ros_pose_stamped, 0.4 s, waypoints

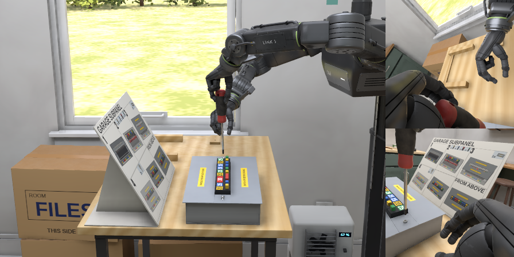R 511 10 115, -3 59 -81, 94 28 17, 18, tips 13 24 104, 20 54 105, 5 55 105, -8 34 56, -18 33 50. L 547 140 257, -1 2 -100, -50 86 2, 26, tips 12 -20 104, 20 -59 106, 4 -59 105, -8 -36 47, -18 -35 43. Base. Camera 861 1698 619, -14 -95 -27, -99 15 -1
right_pose: {position: {x: 0.5110, y: 0.0102, z: 0.1147}, orientation: {x: -0.548, y: -0.777, z: -0.247, w: 0.191}}
right_gripper: {position: 0.0179}
right_thumb: {thumb_x: 0.0125, thumb_y: 0.0241, thumb_z: 0.1042}
right_index: {index_x: 0.0200, index_y: 0.0541, index_z: 0.1053}
right_middle: {middle_x: 0.0051, middle_y: 0.0551, middle_z: 0.1052}
right_ring: {ring_x: -0.0083, ring_y: 0.0337, ring_z: 0.0557}
right_little: {little_x: -0.0180, little_y: 0.0327, little_z: 0.0502}
left_pose: {position: {x: 0.5473, y: 0.1405, z: 0.2572}, orientation: {x: 0.261, y: -0.965, z: -0.010, w: 0.001}}
left_gripper: {position: 0.0260}
left_thumb: {thumb_x: 0.0121, thumb_y: -0.0200, thumb_z: 0.1042}
left_index: {index_x: 0.0197, index_y: -0.0586, index_z: 0.1055}
left_middle: {middle_x: 0.0045, middle_y: -0.0585, middle_z: 0.1047}
left_ring: {ring_x: -0.0083, ring_y: -0.0363, ring_z: 0.0469}
left_little: {little_x: -0.0180, little_y: -0.0347, little_z: 0.0426}
base: {forward: 0.0000, left: 0.0000, turn_left: 0.000}

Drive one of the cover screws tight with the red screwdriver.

right_pose: {position: {x: 0.5112, y: 0.0096, z: 0.1143}, orientation: {x: -0.548, y: -0.776, z: -0.247, w: 0.191}}
right_gripper: {position: 0.0180}
right_thumb: {thumb_x: 0.0125, thumb_y: 0.0239, thumb_z: 0.1043}
right_index: {index_x: 0.0200, index_y: 0.0536, index_z: 0.1048}
right_little: {little_x: -0.0179, little_y: 0.0325, little_z: 0.0501}
left_pose: {position: {x: 0.5437, y: 0.1373, z: 0.2596}, orientation: {x: 0.660, y: -0.752, z: 0.000, w: 0.001}}
left_gripper: {position: 0.0110}
left_thumb: {thumb_x: 0.0136, thumb_y: -0.0399, thumb_z: 0.0982}
left_index: {index_x: 0.0185, index_y: -0.0495, index_z: 0.1035}
left_middle: {middle_x: 0.0051, middle_y: -0.0471, middle_z: 0.1007}
left_ring: {ring_x: -0.0086, ring_y: -0.0356, ring_z: 0.0465}
left_little: {little_x: -0.0174, little_y: -0.0340, little_z: 0.0434}
base: {forward: 0.0000, left: 0.0001, turn_left: 0.000}
